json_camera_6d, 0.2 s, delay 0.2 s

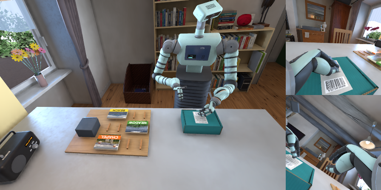R 272 26 969, 9 91 -39, -21 -37 -91, 15, tips 13 25 105, 18 53 106, 3 53 105. L 379 122 907, -77 51 39, 8 -52 85, 0, tips 12 -36 104, 18 -43 106, 4 -42 105. Base. Camera 1494, -8 -82 -57
{"right": {"position": [0.272, 0.026, 0.969], "rotation": [0.974, -0.160, -0.160, -0.209, -0.370, -0.905], "gripper": 0.015, "thumb": [0.013, 0.025, 0.105], "index": [0.018, 0.053, 0.106], "middle": [0.003, 0.053, 0.105]}, "left": {"position": [0.379, 0.122, 0.907], "rotation": [-0.634, -0.687, -0.356, 0.085, -0.519, 0.851], "gripper": 0.000, "thumb": [0.012, -0.036, 0.104], "index": [0.018, -0.043, 0.106], "middle": [0.004, -0.042, 0.105]}, "base": [0.000, 0.000, 0.000]}

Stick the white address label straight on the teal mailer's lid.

{"right": {"position": [0.272, 0.024, 0.970], "rotation": [0.974, -0.160, -0.160, -0.209, -0.371, -0.905], "gripper": 0.015, "thumb": [0.013, 0.025, 0.105], "index": [0.018, 0.053, 0.106], "middle": [0.003, 0.053, 0.105]}, "left": {"position": [0.385, 0.117, 0.943], "rotation": [-0.633, -0.687, -0.356, 0.085, -0.519, 0.851], "gripper": 0.000, "thumb": [0.013, -0.040, 0.103], "index": [0.018, -0.041, 0.105], "middle": [0.003, -0.042, 0.105]}, "base": [0.000, 0.000, 0.000]}
